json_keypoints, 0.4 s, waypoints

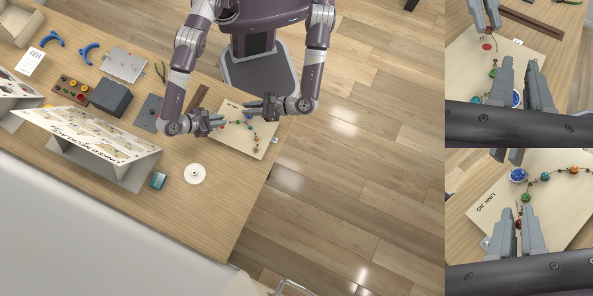R 493 -305 868, -12 79 -60, 99 14 0, 12. L 474 -204 874, -34 -85 -41, -93 36 1, 18. Base. Camera 997 -352 2109, -31 2 -95, 23 97 -5
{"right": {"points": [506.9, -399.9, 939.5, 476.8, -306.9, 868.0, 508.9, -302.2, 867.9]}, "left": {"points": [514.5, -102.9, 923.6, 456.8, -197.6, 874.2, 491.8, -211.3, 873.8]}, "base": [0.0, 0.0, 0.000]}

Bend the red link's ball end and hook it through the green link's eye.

{"right": {"points": [515.1, -397.1, 931.3, 487.0, -307.4, 856.0, 506.6, -303.6, 855.9]}, "left": {"points": [515.7, -103.6, 924.0, 457.6, -198.3, 875.0, 492.6, -212.1, 874.6]}, "base": [-0.1, 0.0, 0.000]}
